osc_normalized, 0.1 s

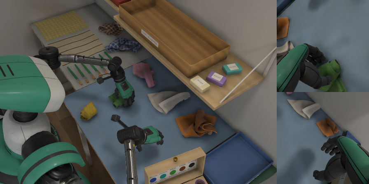R 441 -208 128, 1 0 -100, 99 11 1, 60, tips 15 9 124, 21 84 125, 4 84 125, -13 85 121, -27 87 109. L 514 117 34, -5 27 -96, -16 95 27, 45, tips 15 -17 124, 21 -77 126, 4 -77 126, -12 -77 122, -28 -80 110. Base. Camera 79 -652 1092, 38 54 -75, 82 -57 1

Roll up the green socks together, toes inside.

[0.000, 0.000, 0.000, 0.000, 0.000, 0.000, -0.25, 0.000, 0.000, 0.000, 0.000, 0.000, 0.000, 0.000, 0.000, 0.000, 0.000, 0.000, 0.000, 0.000, 0.000, 0.000, 0.002, -0.001, -0.013, 0.085, 0.012, 0.002, -0.03, 0.000, 0.000, 0.000, 0.000, -0.008, 0.000, 0.000, -0.008, 0.000, 0.000, -0.008, 0.000, 0.000, -0.008, 0.000, 0.000, 0.000, 0.000]
